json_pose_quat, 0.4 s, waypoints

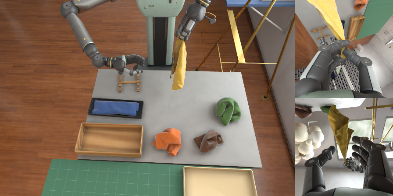R 565 -97 968, 8 99 -8, -100 8 0, 39, tips 0 -29 145, 23 28 147, 0 28 147, -23 28 147. L 580 103 1198, 40 -47 -79, 89 0 45, 0, tips 0 4 144, 23 5 143, 0 -11 150, -23 3 143. Base. Camera 1346 13 1870, -54 -6 -84, -5 100 -4
{"right": {"position": [0.565, -0.097, 0.968], "rotation": [0.499, -0.498, 0.542, 0.458], "gripper": 0.039, "thumb": [0.000, -0.029, 0.145], "index": [0.023, 0.028, 0.147], "middle": [0.000, 0.028, 0.147], "ring": [-0.023, 0.028, 0.147]}, "left": {"position": [0.580, 0.103, 1.198], "rotation": [0.324, 0.709, 0.627, -0.005], "gripper": 0.000, "thumb": [0.000, 0.004, 0.144], "index": [0.023, 0.005, 0.143], "middle": [0.000, -0.011, 0.150], "ring": [-0.023, 0.003, 0.143]}, "base": [0.000, 0.000, 0.000]}

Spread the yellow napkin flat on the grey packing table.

{"right": {"position": [0.568, -0.095, 0.967], "rotation": [0.497, -0.498, 0.543, 0.458], "thumb": [0.000, -0.030, 0.145]}, "left": {"position": [0.583, 0.105, 1.195], "rotation": [0.323, 0.708, 0.628, -0.006], "thumb": [0.000, -0.009, 0.137], "middle": [0.000, 0.007, 0.142], "ring": [-0.023, 0.003, 0.144]}}
